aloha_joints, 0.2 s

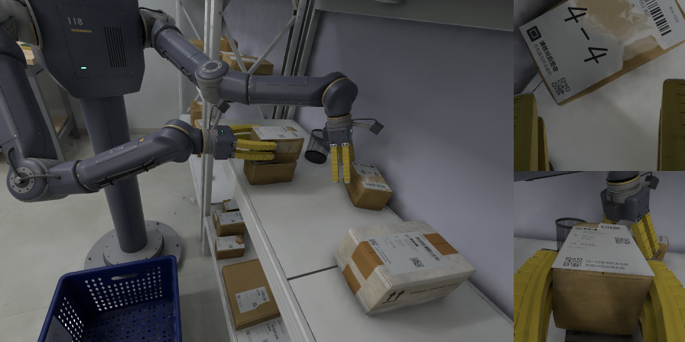R joints 45 8 -46 93 -133 34 -23, 686 171 1102, 48 88 -3, 88 -48 0, 78. L joints 79 -14 64 49 93 90 -40, 877 341 1037, 41 13 -90, 30 -96 0, 110. Camera 1019 -312 1395, -48 67 -56, 74 66 15
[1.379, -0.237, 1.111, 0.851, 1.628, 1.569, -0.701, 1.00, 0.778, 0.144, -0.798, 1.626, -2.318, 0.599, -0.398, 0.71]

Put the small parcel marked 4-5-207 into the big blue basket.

[1.377, -0.231, 1.107, 0.811, 1.637, 1.547, -0.669, 1.00, 0.777, 0.145, -0.797, 1.627, -2.319, 0.601, -0.398, 0.68]
